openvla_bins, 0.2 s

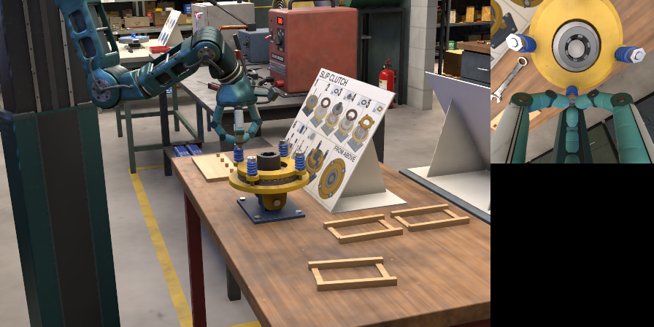R -17 -46 1445, 3 96 29, -81 19 -56, 11, tips 0 -14 138, 12 7 137, -12 7 138. Base. Camera 529, -4 -96 -29

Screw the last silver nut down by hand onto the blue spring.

128 128 128 125 51 104 16 128 128 128 128 128 128 128 128 128 128 128 128
